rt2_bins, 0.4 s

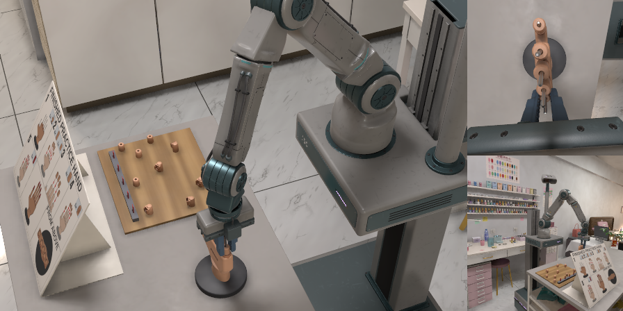R 462 167 150, 1 0 -100, -100 -9 -1, 16. Base. Camera 796 1143 1470, -24 -66 -71, -93 35 -1

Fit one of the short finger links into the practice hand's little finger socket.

0 128 128 128 128 128 128 188 128 128 128
